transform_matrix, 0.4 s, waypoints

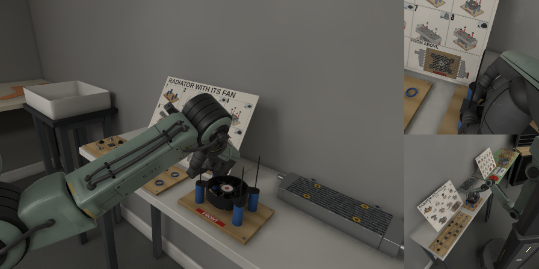R 358 342 95, -34 25 -91, 66 75 -4, 8, tips 23 36 129, 24 74 130, 8 53 81, -13 49 73. Base. Camera 384 -228 445, -5 92 -39, 100 7 4
matrix: -0.671 0.659 -0.340 0.358 0.613 0.751 0.246 0.342 0.418 -0.043 -0.908 0.095; gripper: 0.008; thumb: 0.023 0.036 0.129; index: 0.024 0.074 0.130; middle: 0.008 0.053 0.081; ring: -0.013 0.049 0.073
base: 0.000 0.000 0.000

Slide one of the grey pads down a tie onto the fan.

matrix: -0.669 0.666 -0.330 0.358 0.619 0.745 0.248 0.342 0.411 -0.038 -0.911 0.060; gripper: 0.000; thumb: 0.023 0.040 0.128; index: 0.025 0.070 0.130; middle: 0.008 0.053 0.079; ring: -0.013 0.050 0.071
